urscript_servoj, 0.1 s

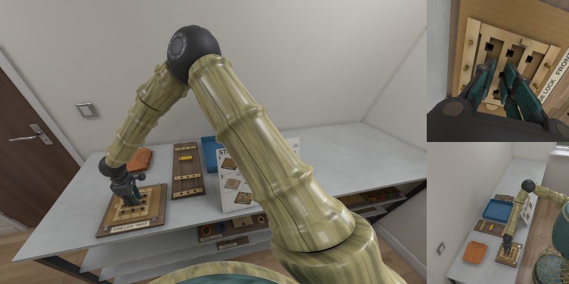R joints 126 -13 44 100 -46 -41 -9, 595 236 883, 0 0 -100, -100 8 0, 21. Torso joints 637. Base. Camera 134 -23 1500, 77 -21 -60, -27 -96 0
servoj([2.2070, -0.2264, 0.7764, 1.7421, -0.7997, -0.7163, -0.1621])
rq_move(208)
set_torso([0.637])
set_base([0.000, 0.000, 0.0000])

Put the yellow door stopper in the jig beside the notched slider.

servoj([2.2168, -0.2201, 0.7839, 1.7449, -0.7941, -0.7255, -0.1657])
